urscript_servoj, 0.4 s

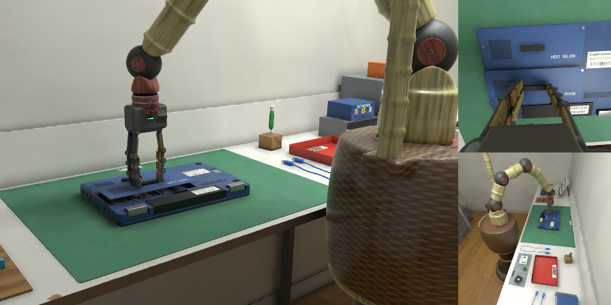R joints -41 30 34 79 0 38 44, 499 405 68, 0 -1 -100, -5 -100 1, 54. Torso joints 266. Base. Camera -498 965 448, 74 -61 -27, -63 -78 2
servoj([-0.7126, 0.5164, 0.5950, 1.3740, -0.0033, 0.6554, 0.7617])
rq_move(150)
set_torso([0.266])
set_base([0.000, 0.000, 0.0000])

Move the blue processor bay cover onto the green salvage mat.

servoj([-0.7806, 0.3890, 0.6257, 1.4950, -0.0044, 0.6303, 0.8305])
rq_move(178)
